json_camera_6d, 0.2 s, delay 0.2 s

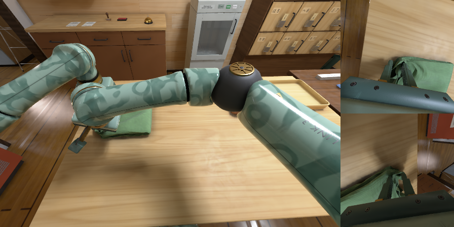R -250 50 442, -43 33 84, -90 -24 -37, 26. L -259 -49 523, -1 47 89, 100 -5 3, 26. Base. Head 0 50. Camera 417, 0 -64 -77
{"right": {"position": [-0.250, 0.050, 0.442], "rotation": [-0.084, 0.911, -0.404, -0.898, -0.245, -0.365], "gripper": 0.026}, "left": {"position": [-0.259, -0.049, 0.523], "rotation": [-0.059, -0.884, 0.464, 0.998, -0.049, 0.035], "gripper": 0.026}, "base": [0.000, 0.000, 0.000], "head": [0.001, 0.873]}

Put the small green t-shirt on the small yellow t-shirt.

{"right": {"position": [-0.244, 0.022, 0.410], "rotation": [-0.082, 0.911, -0.403, -0.902, -0.240, -0.359], "gripper": 0.028}, "left": {"position": [-0.252, -0.076, 0.491], "rotation": [-0.059, -0.884, 0.464, 0.998, -0.048, 0.036], "gripper": 0.029}, "base": [0.000, 0.000, 0.000], "head": [0.001, 0.872]}
